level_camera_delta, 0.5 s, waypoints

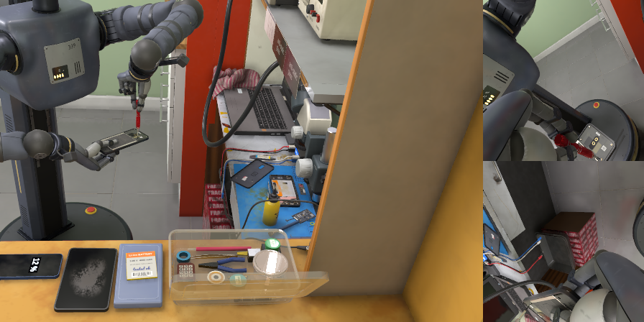R -277 800 1239, 67 -15 73, 23 97 -1, 2, tips 15 36 124, 20 53 125, 3 53 126, -12 50 119, -27 49 109. L -217 684 1275, -5 100 0, 40 2 -92, 0, tips 15 -39 125, 24 -53 125, 6 -54 125, -10 -43 56, -22 -42 51. Camera 1711, 6 55 83, 99 -10 0

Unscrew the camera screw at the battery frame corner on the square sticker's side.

R500499500500500500498t505529487i499479490m501496498r501497499l500500500 L500504500500500500499t501489496i498508497m500504498r500500500l501501501
